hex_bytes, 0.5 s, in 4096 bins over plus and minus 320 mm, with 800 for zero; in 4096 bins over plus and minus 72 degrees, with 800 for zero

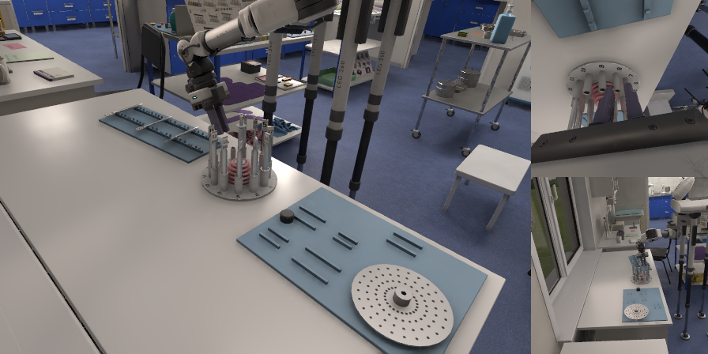R -93 430 925, 38 89 -25, 54 1 84, 18. Base. Camera 529, 4 53 85, 100 -7 0

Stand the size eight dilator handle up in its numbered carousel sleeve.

A828037338AEAA2B38D6C800800800
